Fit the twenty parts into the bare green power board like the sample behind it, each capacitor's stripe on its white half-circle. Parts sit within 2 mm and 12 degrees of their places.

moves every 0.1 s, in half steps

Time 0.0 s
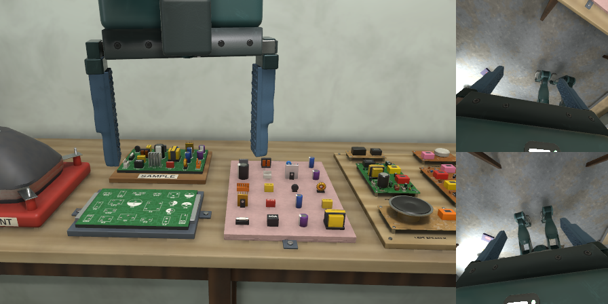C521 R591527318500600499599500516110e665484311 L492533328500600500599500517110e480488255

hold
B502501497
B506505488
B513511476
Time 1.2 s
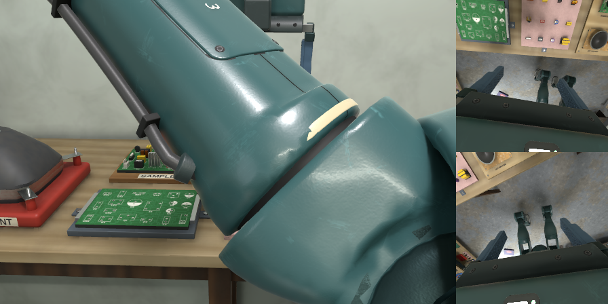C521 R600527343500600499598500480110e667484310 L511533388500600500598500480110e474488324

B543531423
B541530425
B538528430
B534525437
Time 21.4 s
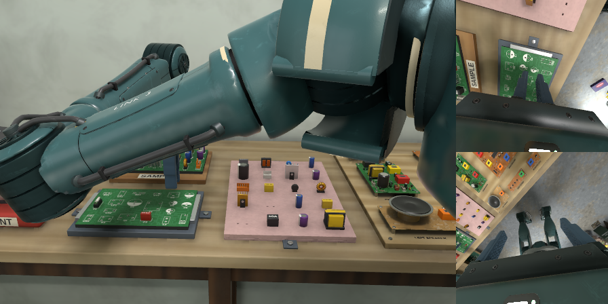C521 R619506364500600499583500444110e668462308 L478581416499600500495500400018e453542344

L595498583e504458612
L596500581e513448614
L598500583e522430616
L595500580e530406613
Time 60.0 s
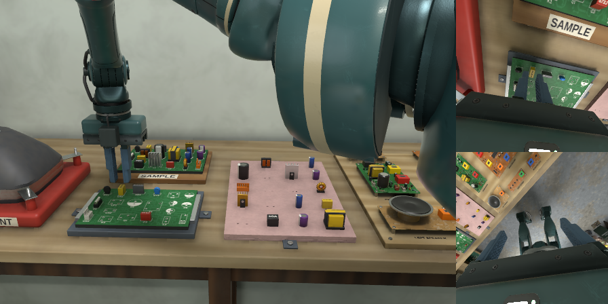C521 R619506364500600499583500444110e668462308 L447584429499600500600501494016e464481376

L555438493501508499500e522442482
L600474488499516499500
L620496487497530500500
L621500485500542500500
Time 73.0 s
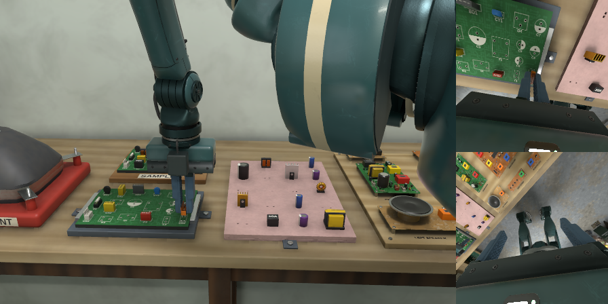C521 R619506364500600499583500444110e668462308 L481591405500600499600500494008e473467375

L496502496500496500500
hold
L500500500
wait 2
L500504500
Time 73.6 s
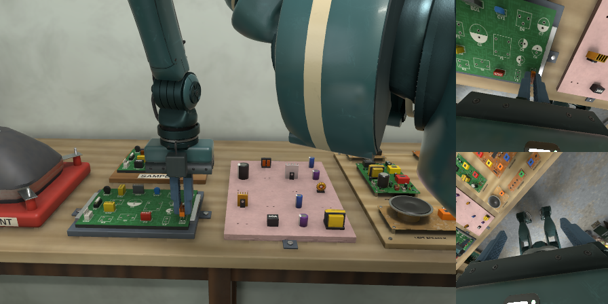C521 R619506364500600499583500444110e668462308 L481591405500600500600500494008e473467375

L500506500e506502511
L500508500
L500506500
L500506500
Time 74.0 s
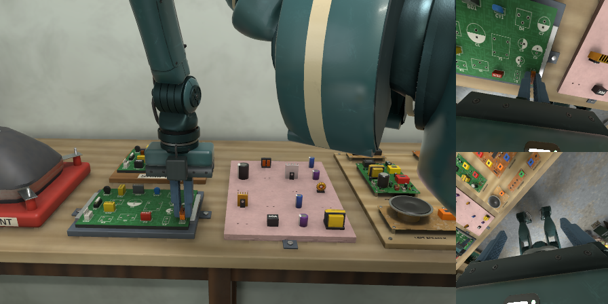C521 R619506364500600499583500444110e668462308 L481592405500600499600500494008e473468377

L500506500
L500508500
L500506500
hold
hold
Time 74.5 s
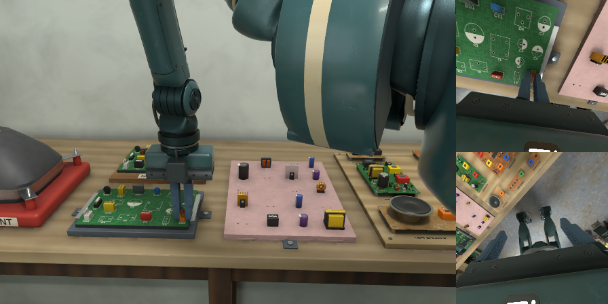C521 R619506364500600499583500444110e668462308 L481593405500600500600500494008e473468378

L500502500500500500508
hold
hold
hold
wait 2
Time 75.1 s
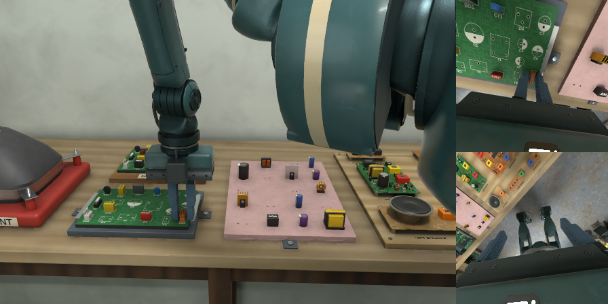C521 R619506364500600499583500444110e668462308 L481593405500600500600500494016e473468378

L500486500
L503468500
L508450500
L518446498500504500511
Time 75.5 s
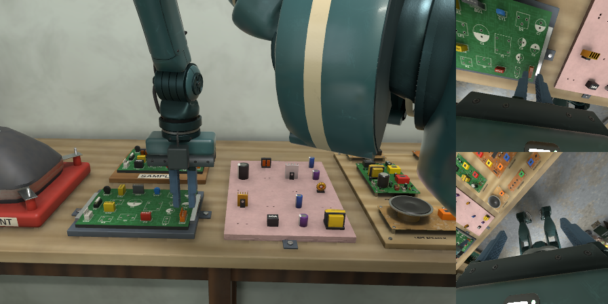C521 R619506364500600499583500444110e668462308 L482586405500600500600500494016e474464373

L539462495500520500500
L558484496500538500500
L566498495500562500500e518496519
L568500496500578500500e512504519
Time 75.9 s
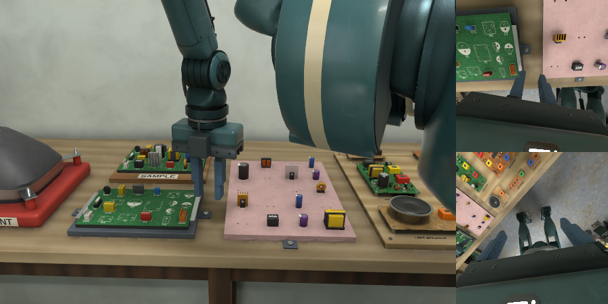C521 R619506364500600499583500444110e668462308 L492582404500600500594500467027e477460372

L569500495500586500500e505508518
L569500495500590500500e502514518
L566504495500592500500e501518523
L566508495499590499500e501524528
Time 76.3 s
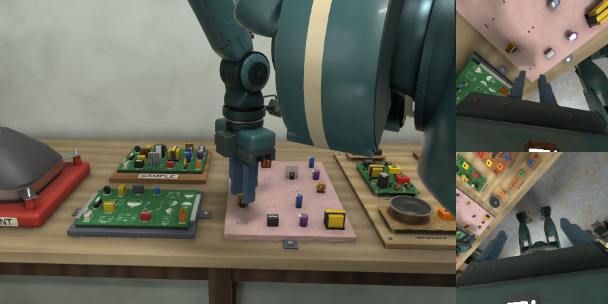C521 R619506364500600499583500444110e668462308 L509583403500600500546500411027e478463377

L565516497499584499500
L559524494500574500500
L542530495500554500500
L525530499500534500500
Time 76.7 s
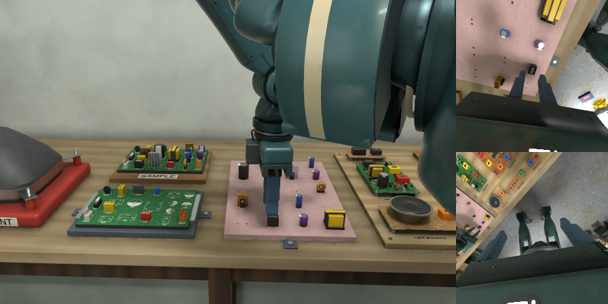C521 R619506364500600499583500444110e668462308 L519587402500600499501499400027e479471385

L511518502501516499500
L503506500
hold
hold
hold
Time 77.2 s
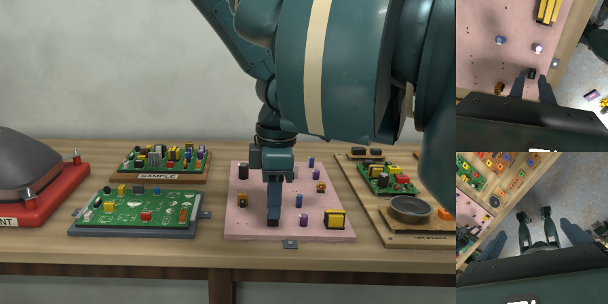C521 R619506364500600499583500444110e668462308 L521589402500600500494500400027e479473387

L500510500
L500520500
L500524500
L500522500
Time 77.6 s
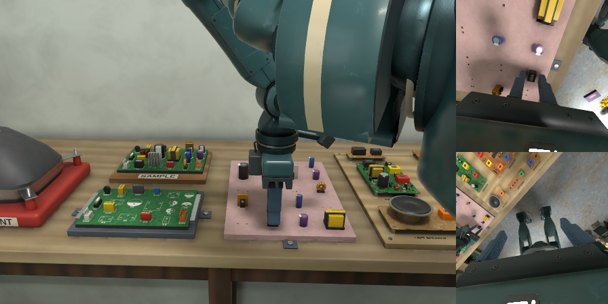C521 R619506364500600499583500444110e668462308 L521593402500600500494500400027e478477389

L500514500
L500508500500500500484
hold
hold
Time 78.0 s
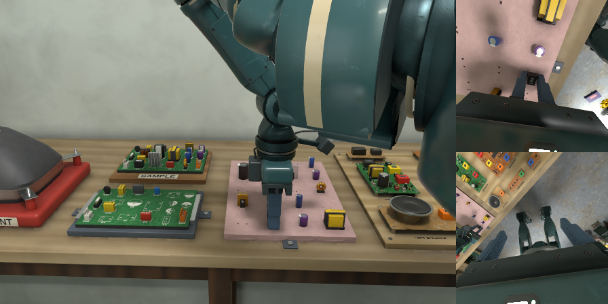C521 R619506364500600499583500444110e668462308 L521595402500600500494500400022e478479390

hold
hold
hold
L500488500500500500495
L497476500500498500500
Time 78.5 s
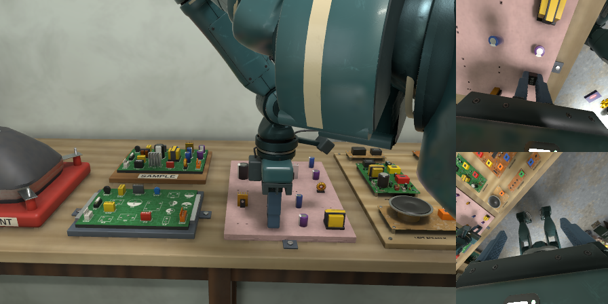C521 R619506364500600499583500444110e668462308 L521594402500600500494500400015e478478390

L483464501500488500500
L466458502500474500500e505442462
L448462501500452500500e503444455
L436474502500432500500e498454455
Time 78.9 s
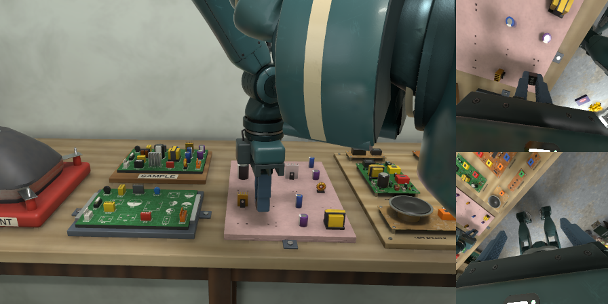C521 R619505364500600499583500444110e668462308 L516587402500600500508500400015e478467382

L431486505500418500500e494470462
L429494504500412500500e494480471
L428498502500412500500e496486475
L428500502500412500500e495488479
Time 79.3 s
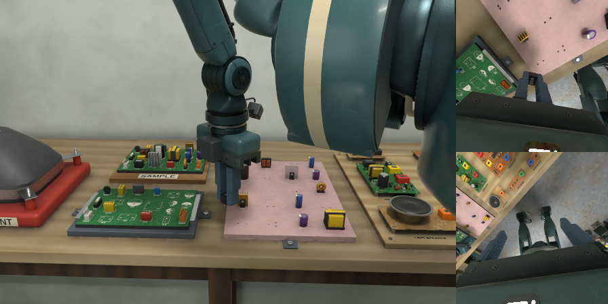C521 R619506364500600499583500444110e668462308 L499584403500600500571500429015e477462375

L427500504500410500500e495492482
L427500504500410500500e493496483
L428500502500412500500e492500485
L431500502500412500500e491500489
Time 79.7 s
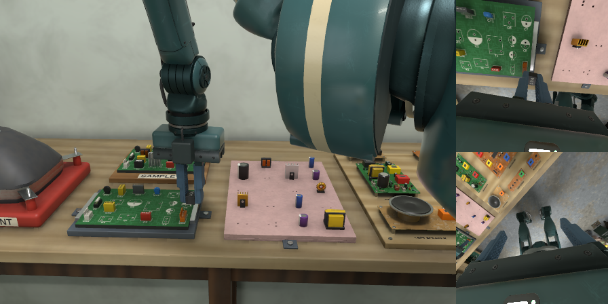C521 R619506364500600499583500444110e668462308 L483584403500600501599500489015e475461371

L429500504499410501500e490502491
L428500502499410501500e490506493
L428500502500412500500e490506493
L428500502500412500500e484510491
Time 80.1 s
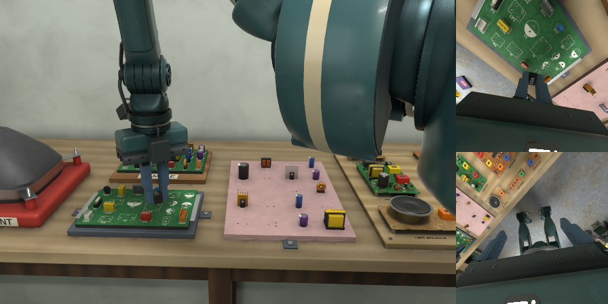C521 R619506364500600499583500444110e668462308 L467584404499600500584500554015e473462369

L428502502500410500500e477518484
L429506501500412500500e472522483
L432514501500418500500e468530487
L436522502500428500500e467536489
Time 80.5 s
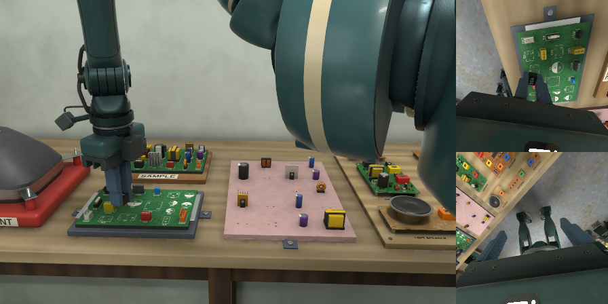C521 R619505364500600499583500444110e668462308 L452586404500600500534500594015e466468366

L456528501500446500500e476534500
L476528500500468500500
L489518501499486501500
hold
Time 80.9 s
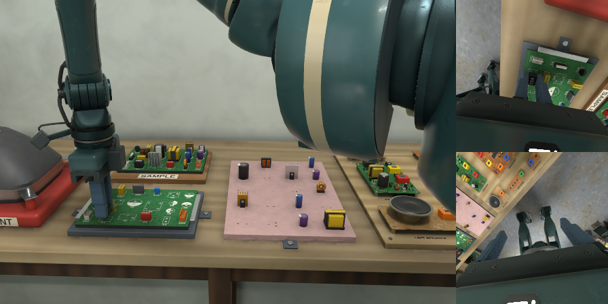C521 R619506364500600499583500444110e668462308 L445591404500600499506501600015e463473366

hold
hold
hold
L500502500
L500504500
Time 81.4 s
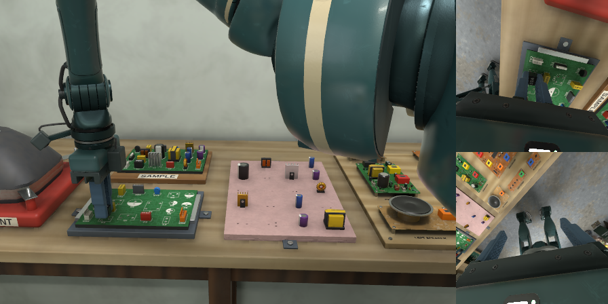C521 R619506364500600499583500444110e668462308 L445591404500600499506501600015e463473367

L500506500
L500506500
L500508500
L500508500
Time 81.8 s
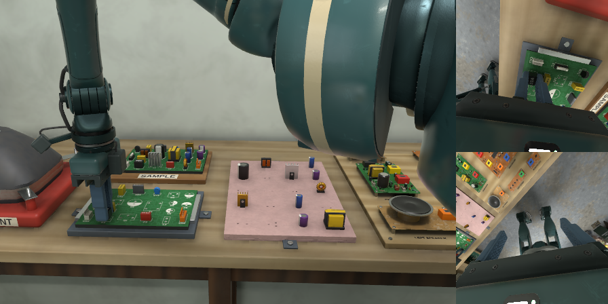C521 R619506364500600499583500444110e668462308 L445593404500600499506501600015e463474367

L500506500
L500506500
hold
L500502500501498499500
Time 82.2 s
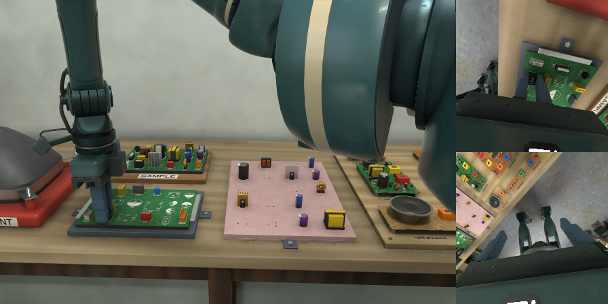C521 R619506364500600499583500444110e668462308 L445593404499600499506501600015e462475368

hold
L500502500500500500500
hold
hold
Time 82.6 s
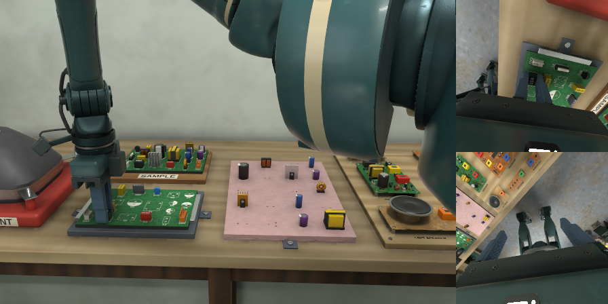C521 R619506364500600499583500444110e668462308 L445593404500600499506501600015e462475367

L500502500500500500510
L500502500500500500507
hold
hold
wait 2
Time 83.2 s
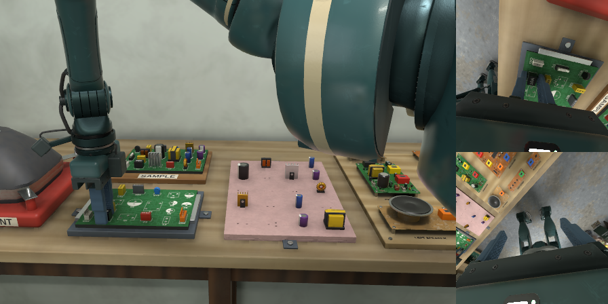C521 R619506364500600499583500444110e668462308 L445594404500600499506501600022e462475368

L500486500
L501468499
L503440500
L511420499500502500506e513452455
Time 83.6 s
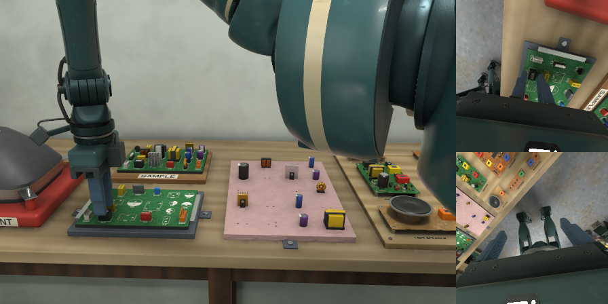C521 R619506364500600499583500444110e668462308 L445587404500600499506501600022e464470364

L552438499500508500500e521454465
L596474495500518500500e532458497
L619496497500534500500
L623500498500548500500
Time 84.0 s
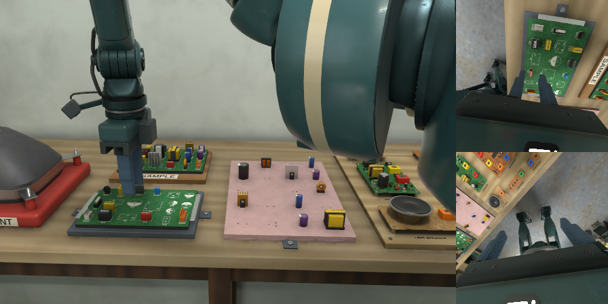C521 R619505364500600499583500444110e668462308 L463578404499600500520500598028e470461362

L623500495499560499500
L623500495499566499500
L622500497501566499500
L623502495500566497500e523500531
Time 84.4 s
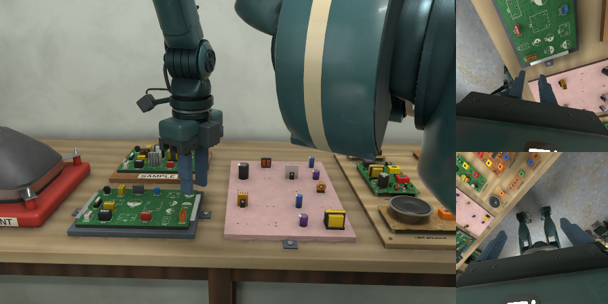C521 R619506364500600499583500444110e668462308 L489578403499600500562501578028e479457369

L623502495499568499500e500520530
L622502497500568500500e501526538
L620504498501566499500e517528556
L616512497500566497500e529534569
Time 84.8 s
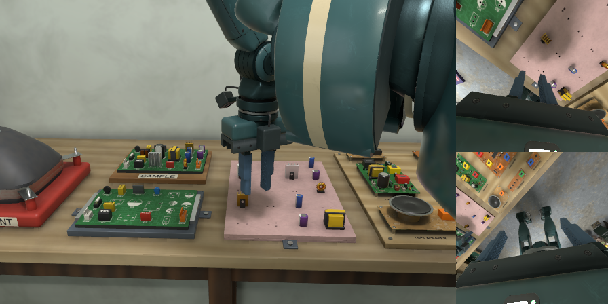C521 R619505364500600499583500444110e668462308 L516579402499600500593501538028e481461378

L602528498499562499500
L579542499500554500500
L550544499500538497500
L523534499500522497500
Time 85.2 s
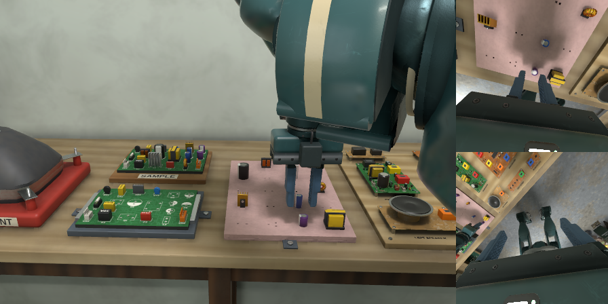C521 R619506364500600499583500444110e668462308 L533586401499600499600501499028e489470393

L507518501501510499500
L501506501
hold
hold
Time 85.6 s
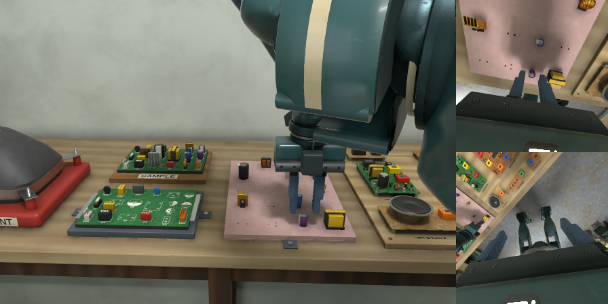C521 R619506364500600499583500444110e668462308 L534589401500600500600500495028e491472395

hold
L500512500
L500522500
L499526501
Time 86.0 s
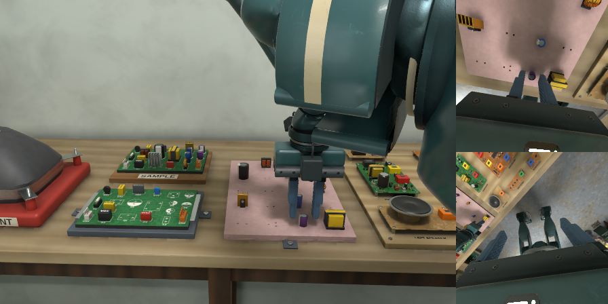C521 R619506364500600499583500444110e668462308 L534592401500600500600500495028e491474397

L499524501
L500518500
L500508500500500500483
hold
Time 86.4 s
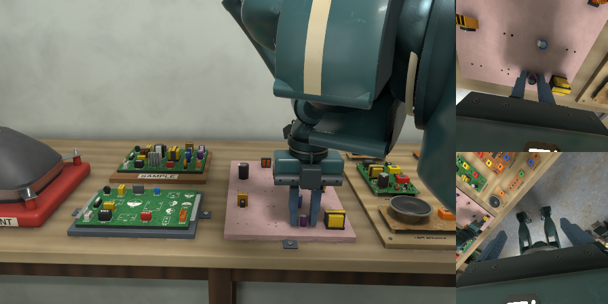C521 R619506364500600499583500444110e668462308 L534595402500600500600500495018e492477399

hold
hold
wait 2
L500488500
L493478502500504500500
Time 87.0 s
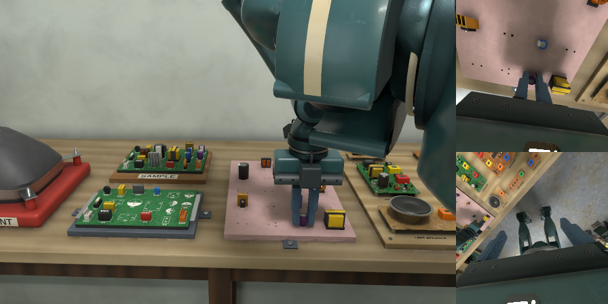C521 R619506364500600499583500444110e668462308 L534594402500600500600500495015e491476398

L465474509500516500500e480468468
L434476519500530500500
L418484526500552500500
L412494529499572501500
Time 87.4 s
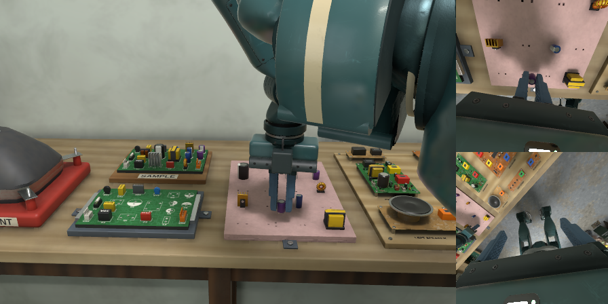C521 R619506364500600499583500444110e668462308 L522589405501600500596499472015e484470390

L414500527500582503500e443508456
L415500526501584501500e426524447
L415500523501584501500e429532444
L413500524500586503500e436534445
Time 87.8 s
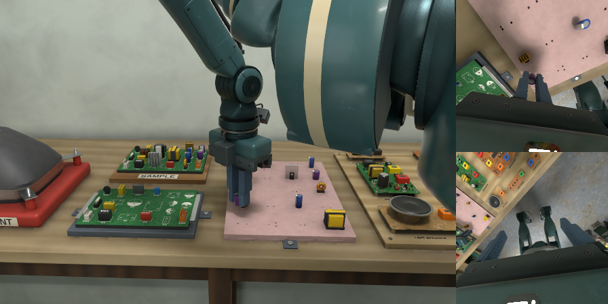C521 R619506364500600499583500444110e668462308 L504589411501600500563500422015e470474379

L413500524499586501500e449532452
L413502524499584501500e467518465
L420504523501574501500
L441508517501552501500
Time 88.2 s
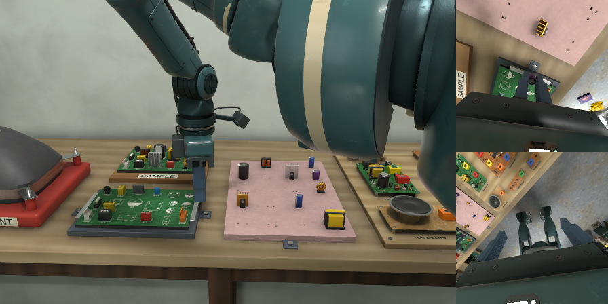C521 R619505364500600499583500444110e668462308 L486589416500600499508499400015e462479371

L465508512501530501500
L485504505
hold
hold
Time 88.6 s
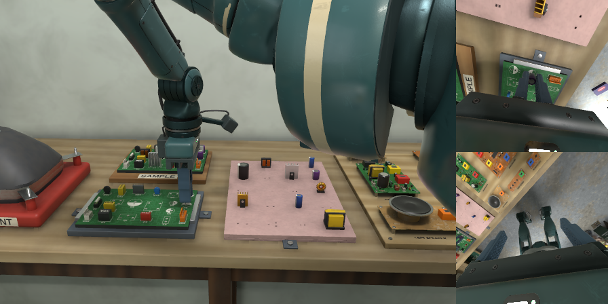C521 R619506364500600499583500444110e668462308 L481590417500600500495500400015e461480370

hold
hold
L500502500500502500500
L501506501
L501508501
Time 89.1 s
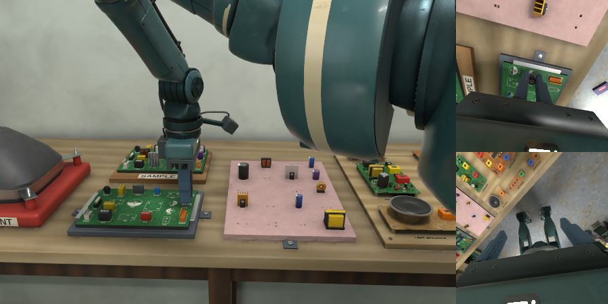C521 R619506364500600499583500444110e668462308 L481591417500600500494500400015e461480370

L500508500
L500506500
L500506500
L500506500
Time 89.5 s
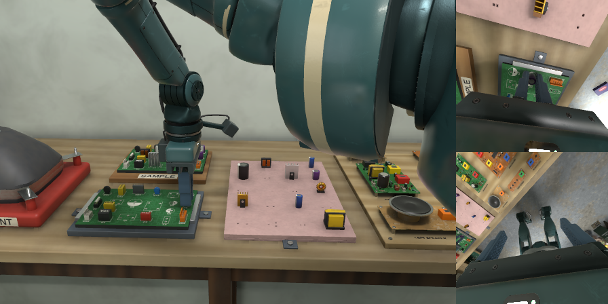C521 R619506364500600499583500444110e668462308 L481593417500600500494500400015e461481371

L500506500
hold
hold
L500502500500500500510
L500502500500500500508
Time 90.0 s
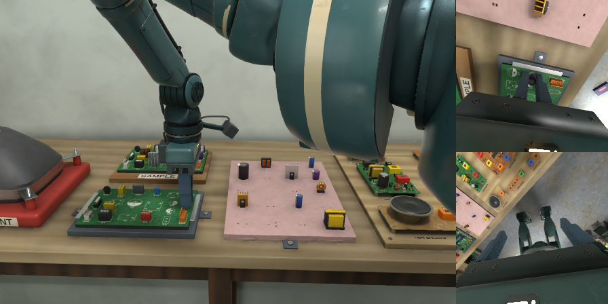C521 R619506364500600499583500444110e668462308 L481593417500600500494500400018e461482371

hold
hold
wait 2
L500484500
L500466500
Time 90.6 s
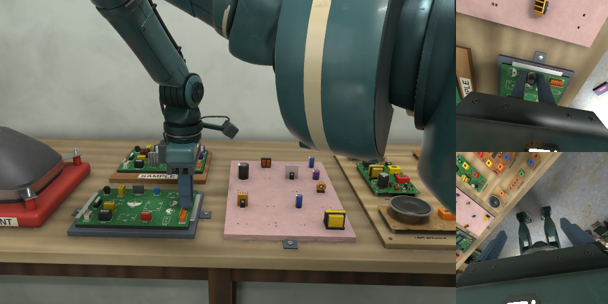C521 R619506364500600499583500444110e668462308 L481592417500600500494500400023e461481371

L507438504
L522422509500504500505
L556442524499516499500
L591476542497530500500
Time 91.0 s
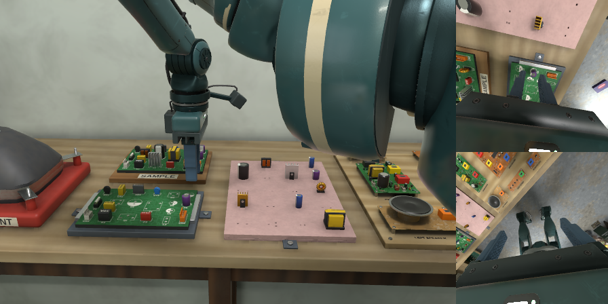C521 R619505364500600499583500444110e668462308 L487579420500600500489500401028e462476367

L609498550499554501500
L609502550500570500500
L593500543501570499500
L577500537501564499500
